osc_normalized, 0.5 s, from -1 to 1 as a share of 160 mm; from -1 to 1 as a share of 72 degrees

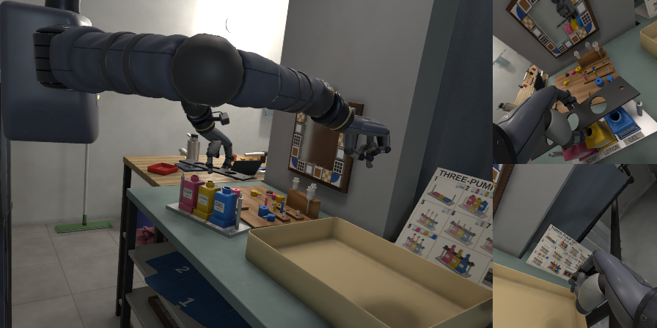R 688 -331 296, 43 1 -90, 90 -1 43, 0, tips 21 44 80, 18 47 124, 6 44 75, -10 40 66, -22 39 60. L 485 95 162, 1 0 -100, -89 -46 -1, 45, tips 15 -16 124, 24 -76 125, 6 -76 125, -10 -42 56, -22 -42 51. Base. Camera 91 -1023 456, 39 89 -22, 92 -37 12

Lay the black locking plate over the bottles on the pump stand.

[0.000, 0.000, 0.000, 0.000, 0.000, 0.000, 1.00, 0.000, 0.000, 0.000, 0.000, 0.000, 0.000, 0.000, 0.000, 0.000, 0.000, 0.000, 0.000, 0.000, 0.000, 0.000, -0.085, -0.107, -0.031, 0.000, 0.000, 0.008, 0.38, 0.000, 0.000, 0.000, 0.000, 0.000, 0.000, 0.000, 0.000, 0.000, 0.000, 0.000, 0.000, 0.000, 0.000, 0.000, 0.000, 0.000, 0.000]
